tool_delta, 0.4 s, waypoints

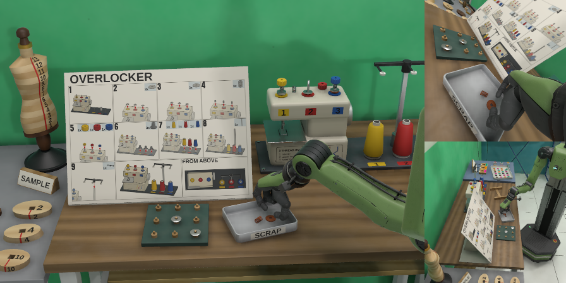R 119 839 1143, 0 100 0, -64 0 77, 15, tips 18 26 107, 17 67 109, 6 45 65, -10 42 57. Base. Camera 856, -1 48 87, 100 3 0

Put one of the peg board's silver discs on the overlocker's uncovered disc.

R546534460500500487497t500502499i500499499m500499509r500498508
